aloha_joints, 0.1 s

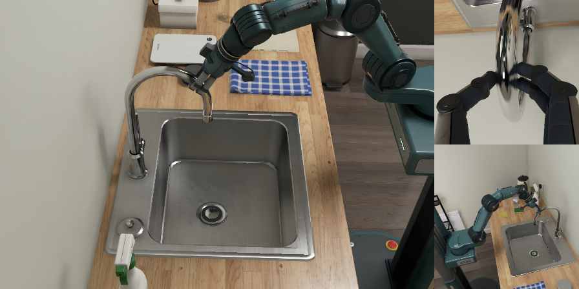R joints 3 -24 28 71 -28 60 -51, 662 75 1234, 51 -24 -83, 18 97 -17, 18, tips 0 -16 121, 10 16 122, -10 16 123. Torso joints 813. Camera 609 1094 2031, 0 -71 -70, -100 -2 2
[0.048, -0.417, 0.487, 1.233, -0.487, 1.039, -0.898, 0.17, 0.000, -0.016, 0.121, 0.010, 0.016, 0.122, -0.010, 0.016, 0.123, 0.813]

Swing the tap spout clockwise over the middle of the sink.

[0.047, -0.417, 0.486, 1.234, -0.488, 1.040, -0.899, 0.03, 0.000, -0.013, 0.120, 0.010, 0.014, 0.121, -0.010, 0.014, 0.122, 0.814]
